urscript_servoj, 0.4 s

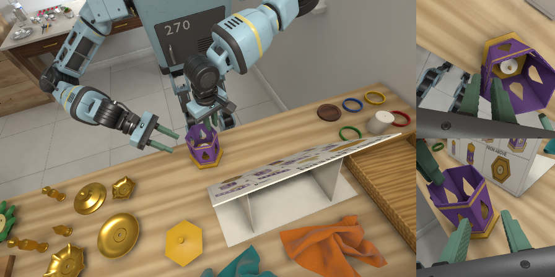R joints 42 58 -39 116 -97 39 -27, 475 -189 125, 43 73 -54, 85 -52 -2, 44. L joints 116 2 -108 82 -80 74 97, 464 -49 140, -1 0 -100, 33 -94 -1, 16. Torso joints 464. Base. Camera 885 -110 659, -58 6 -81, 28 95 -13
servoj([0.7368, 1.0195, -0.6721, 2.0260, -1.6982, 0.6779, -0.4698]) # right
rq_move(154) # right
servoj([2.0192, 0.0293, -1.8876, 1.4308, -1.3950, 1.2861, 1.6955]) # left
rq_move(219) # left
set_torso([0.464])
set_base([0.000, 0.000, 0.0000])

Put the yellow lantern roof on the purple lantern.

servoj([0.9202, 0.7831, -0.6961, 1.7317, -2.1376, 0.8047, -0.0375]) # right
servoj([2.0985, 0.2351, -1.8944, 1.6266, -1.3785, 1.2954, 1.6714]) # left
